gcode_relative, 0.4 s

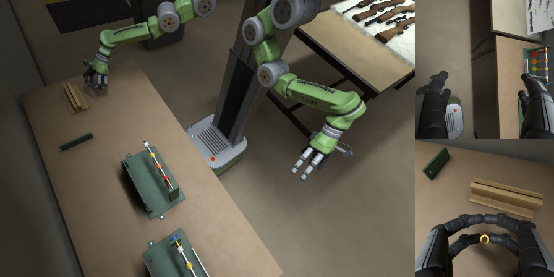R 651 -377 60, 64 17 -74, 26 -96 0, 0, tips 19 -8 131, 18 5 131, -18 13 130, -18 -13 130. L 217 588 261, 43 27 -86, 90 -13 41, 126, tips 18 74 147, 18 -74 147, -18 -74 147, -18 74 147. Base. Camera 758 541 948, -40 -33 -86, -78 62 12

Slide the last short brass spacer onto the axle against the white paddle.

T1 G91 G1 X-0.1 Y-0.1 Z2.5
T2 G91 G1 X-0.3 Y0.3 Z-0.1
